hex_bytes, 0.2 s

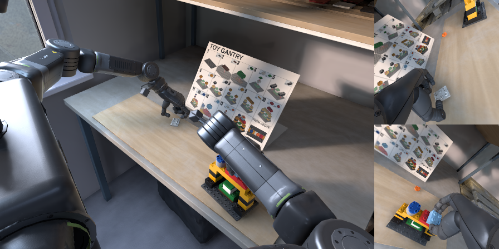R 142 556 493, 1 100 -1, 80 0 61, 26, tips 15 25 124, 23 65 125, 6 66 125, -10 42 56, -22 42 50. L -49 672 867, 0 100 0, -98 0 20, 26, tips 16 -19 107, 16 -76 107, 7 -44 74, -10 -40 66, -21 -39 60. Base. Camera 705, 0 63 78, 100 0 0

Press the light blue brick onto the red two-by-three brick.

7F7807837800800800E1A800800800800800800800800800800800800800800800800800800800800800BBC800800800800800800800800800800800800800800800800800800
